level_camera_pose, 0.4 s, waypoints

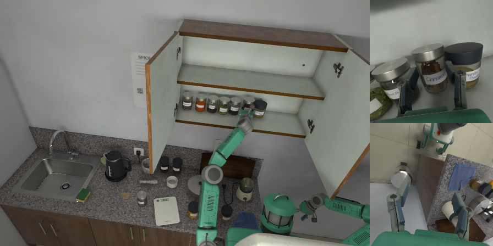R 816 1394 880, -34 94 4, -93 -34 10, 91. L 456 822 1290, 28 1 96, 96 0 -28, 58. Base. Camera 2448, 4 60 80, 100 -6 0
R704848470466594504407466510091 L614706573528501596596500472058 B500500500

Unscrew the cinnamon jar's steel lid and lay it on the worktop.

R704848470464593503407464512090 L614705570528500596596500472047
